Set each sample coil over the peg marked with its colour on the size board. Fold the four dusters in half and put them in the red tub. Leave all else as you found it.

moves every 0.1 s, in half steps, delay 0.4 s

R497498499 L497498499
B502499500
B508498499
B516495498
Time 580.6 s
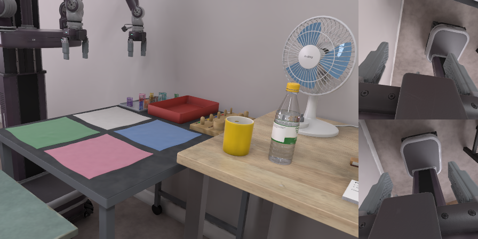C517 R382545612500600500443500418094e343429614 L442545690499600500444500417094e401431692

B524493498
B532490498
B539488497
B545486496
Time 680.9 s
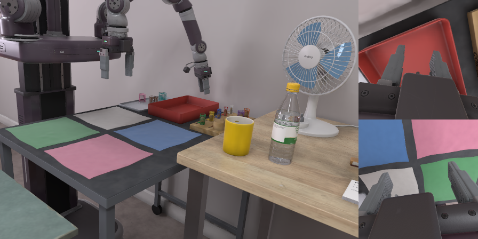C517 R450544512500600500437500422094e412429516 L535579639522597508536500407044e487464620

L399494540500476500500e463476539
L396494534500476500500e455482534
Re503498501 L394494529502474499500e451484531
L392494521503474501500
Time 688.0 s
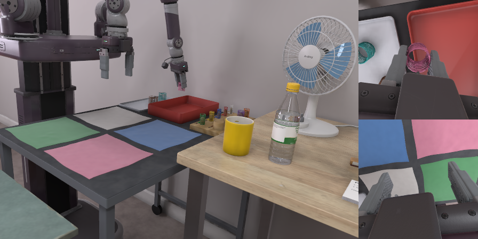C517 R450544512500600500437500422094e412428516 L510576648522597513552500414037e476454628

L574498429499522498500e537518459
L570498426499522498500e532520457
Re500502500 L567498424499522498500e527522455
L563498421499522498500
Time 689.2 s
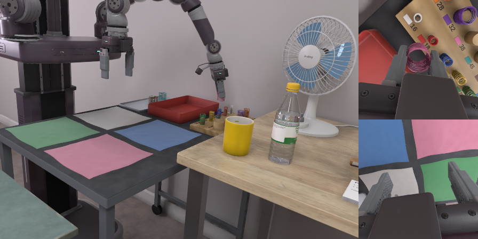C517 R450544512500600500437500422094e411429517 L555576603526597502505501400037e495466601

L520512429499514498500
L511524452499510498500
L504526473
L500524491
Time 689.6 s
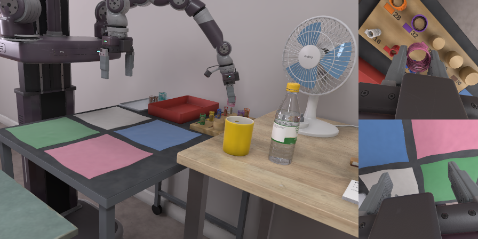C517 R450544512500600500437500422094e411429517 L564576583525597498491500400037e498472590

L497514499
hold
hold
hold
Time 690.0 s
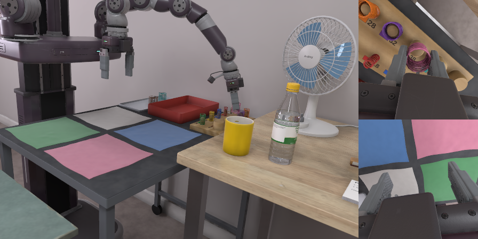C517 R450544512500600500437500422094e411429517 L567581574525597496485500401037e500479584

hold
hold
hold
L496496500
hold
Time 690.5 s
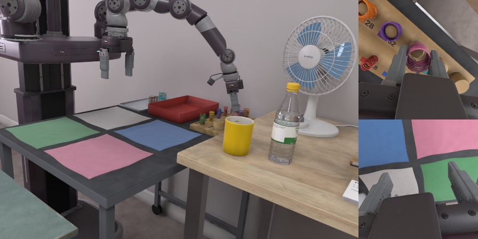C517 R450544512500600500437500422094e411429517 L567583574526597496485500401037e500481584

hold
L498498501
L496500502
L496502500
L497504499
L497506499
L497510499
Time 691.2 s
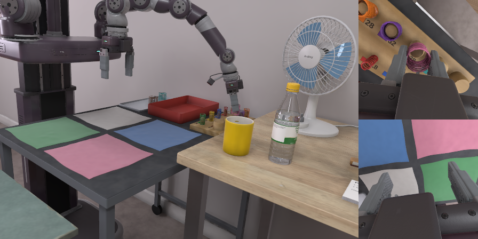C517 R450544512500600500437500422094e411429517 L567583574526597496485500401037e500481584

L497510499
L497510499
L496510500
L497510499
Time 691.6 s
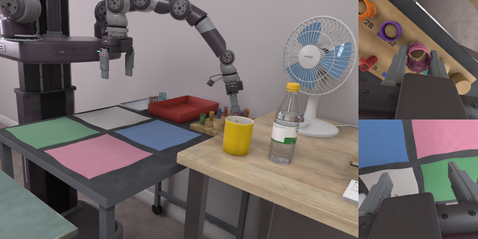C517 R450544512500600500437500422094e411429517 L567584574526597496485500401037e500482584

L497510499
L497510499
L496514500
L497516499
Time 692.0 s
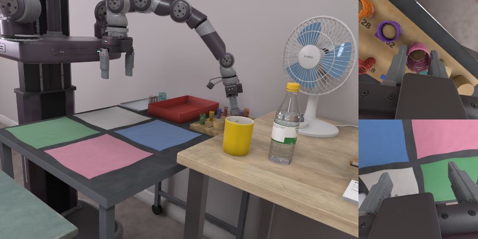C517 R450544512500600500437500422094e411429517 L567587574526597496485500401037e500484584

L497512499
L497506499
hold
hold
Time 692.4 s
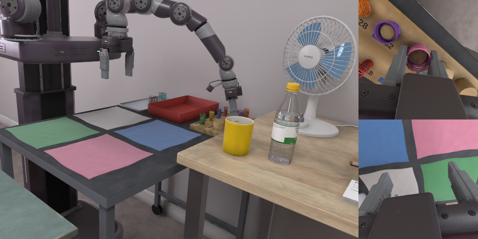C517 R450544512500600500437500422094e411429517 L567590574526597496485500401037e501487584

hold
L496500500500500500507
hold
hold
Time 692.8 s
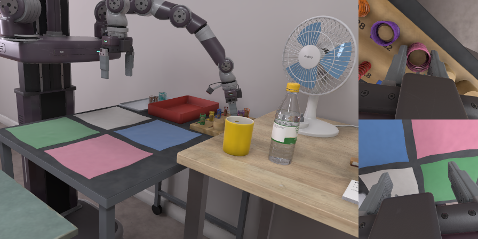C517 R450544512500600500437500422094e411429517 L567592574526597496485500401037e501489584

hold
L498492501
L498484501
L497474499
L497464499
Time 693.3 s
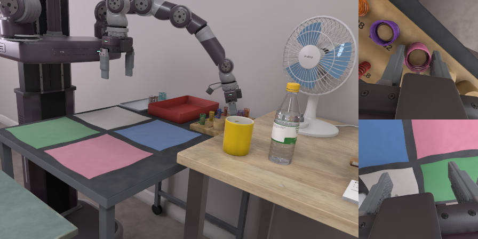C517 R450544512500600500437500422094e411429517 L566593574526597496485500401044e501490584

L497458499
L497456499
L497464499
hold
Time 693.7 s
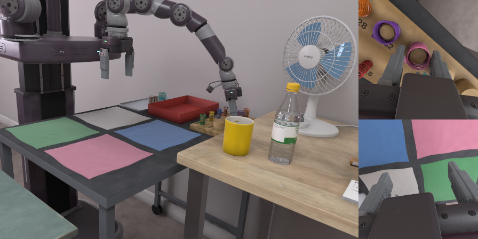C517 R450544512500600500437500422094e411429517 L567590574526597496485500401044e501487584

hold
hold
hold
L495496516500498500500
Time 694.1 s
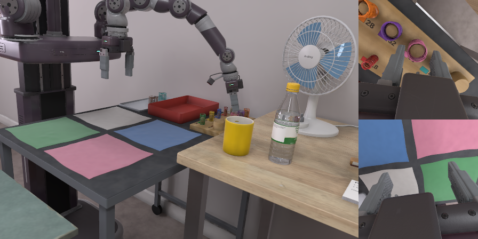C517 R450544512500600500437500422094e411429517 L567582574526596496485500401044e500480584

L490494534500494500500
L487496549500490500500
L485494564500488500503
L477494579500484500500
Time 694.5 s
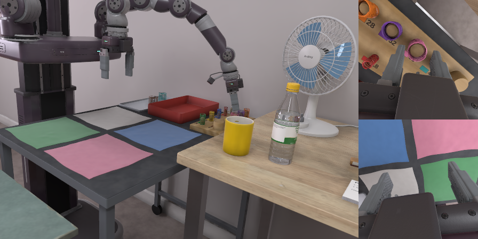C517 R450544512500600500437500422094e411429517 L567582574526597496485500401044e500480584

L470494591502480499500
L465494594502480499500
L460494594500480500500
L457494591500480500500
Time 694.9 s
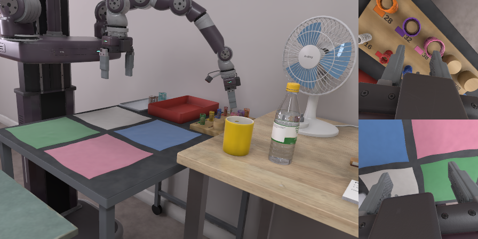C517 R450544512500600500437500422094e411429517 L564581584526597498491500400046e499477590

L452494591501478502503
L448494589501478502500
L445496586500478500500
L442494585502478499500
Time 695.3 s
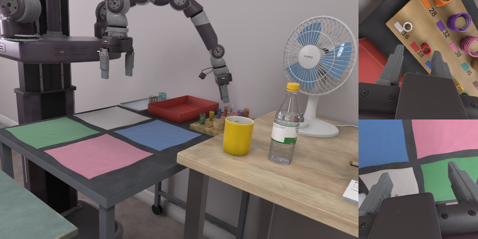C517 R450544512500600500437500422094e411429517 L558580605526596501506500400047e497471601

L437494583503478501500
L432494579501478502500
L431494575500478500504
L424494572500478500500
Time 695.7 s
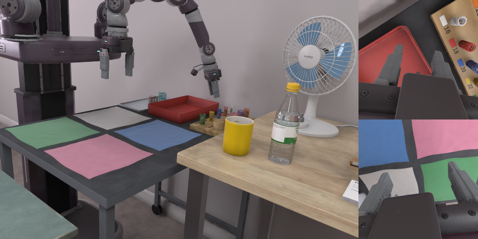C517 R450544512500600500437500422094e411429517 L547580624526596505523499403050e493467612

L421494569501476502500
L418494564501476502500
L416494560500476500500
Re501502502 L413494558500474500500e470480547
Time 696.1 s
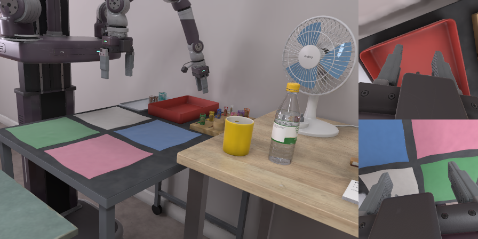C517 R450544512500600500437500422094e411429516 L533579642524596510538500408054e486462622

Re499500503 L406494554500474500504e469478549
L404496549500476500500
L401496543501476502500
L403498538501474502500
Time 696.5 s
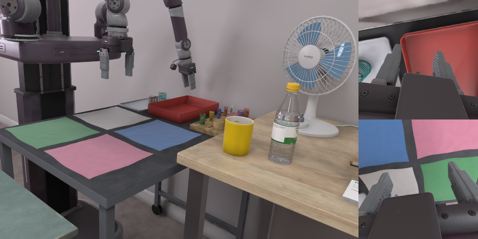C517 R450544512500600500437500422094e411429516 L516578655522597514555500416054e478459631

L410506530500476500500
L435522517500482500500
L463536507501490502500
L484536504
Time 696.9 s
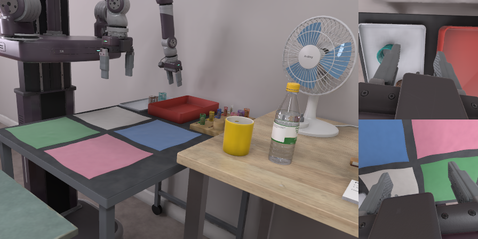C517 R450544512500600500437500422094e411429516 L496577665519597518570500428058e470454640

L496526500
L499512498
hold
hold
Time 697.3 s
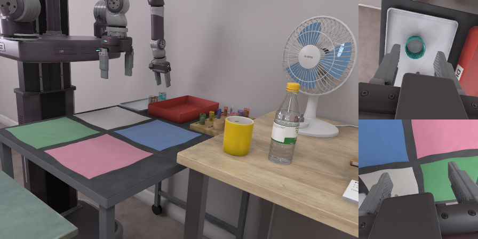C517 R450544512500600500437500422094e411429516 L482581670516597520579500438058e464457646

hold
hold
hold
L500500500
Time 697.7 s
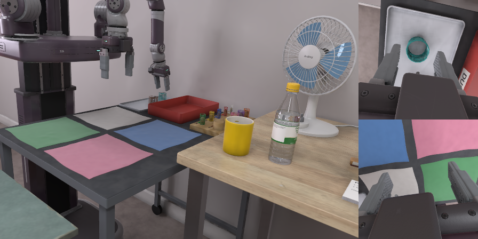C517 R450544512500600500437500422094e411429516 L482585670516597520579500438058e464461647

hold
hold
hold
L499506498
L499516498
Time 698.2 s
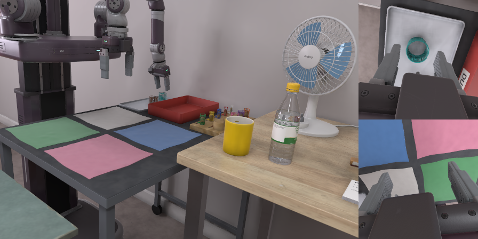C517 R450544512500600500437500422094e411429516 L482585670516597520579500438058e465461648

L499524498
L497528499
L497528499
L497524499
L499518498
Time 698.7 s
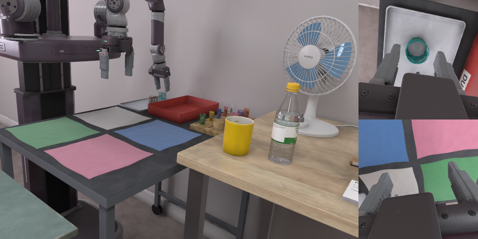C517 R450544512500600500437500422094e411429516 L482587670516597521579500438058e465463648

L499512498
L499506498
hold
hold
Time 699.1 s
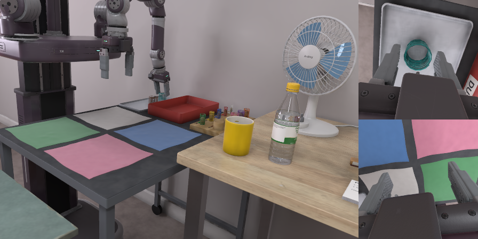C517 R450544512500600500437500422094e411429516 L482594670516597520579500438058e466469650

L497498499500500500497
hold
L497498499500500500497
hold
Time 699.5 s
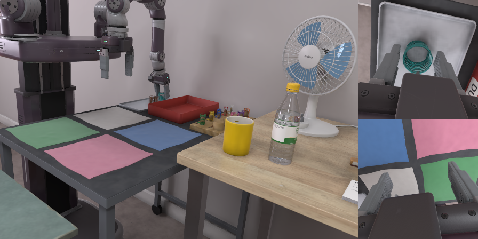C517 R450544512500600500437500422094e411429516 L482596670516597521579500438058e467471650

L499498498500500500497
hold
L500498500502500499497
hold
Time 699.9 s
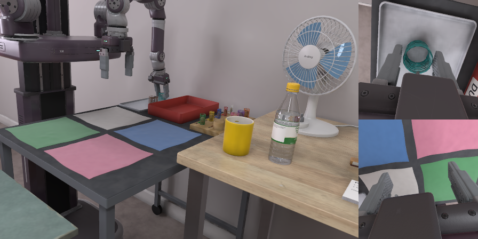C517 R450544512500600500437500422094e411429516 L482596670516597520579500438052e467471650

L497498499500500500497
hold
L497498499500500500497
hold
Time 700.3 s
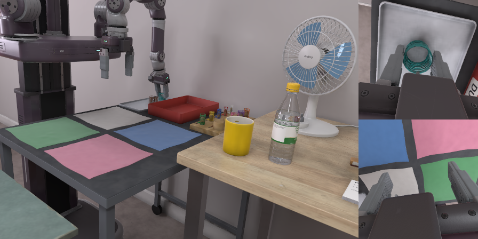C517 R450544512500600500437500422094e411429516 L482596670516597521579500438046e467471650

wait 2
L499482498
L499464498
L500446500
L504434498
